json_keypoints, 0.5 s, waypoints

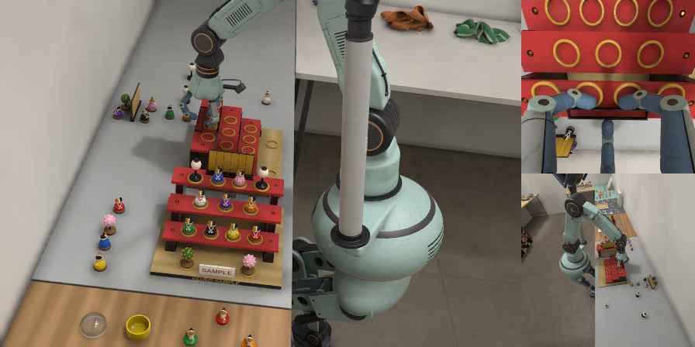R 397 73 861, 0 0 -100, -1 100 0, 37, tips 0 -27 132, 22 12 131, -24 13 132. Base. Camera -382 1190 1808, 36 -69 -63, -83 -54 11
{"arm": {"points": [397.1, 73.2, 980.6, 397.7, 44.4, 860.7, 396.9, 101.1, 860.5], "thumb": [0.0, -27.1, 131.6], "index": [21.8, 12.2, 131.4], "middle": [-23.7, 12.8, 132.3]}, "base": [0.0, 0.0, 0.000]}

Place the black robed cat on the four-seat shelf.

{"arm": {"points": [397.8, 72.8, 1019.2, 397.6, 43.9, 899.2, 396.8, 102.0, 899.3], "thumb": [0.0, -27.3, 132.8], "index": [23.2, 13.6, 132.5], "middle": [-23.7, 13.8, 132.3]}, "base": [-0.1, -0.1, 0.000]}
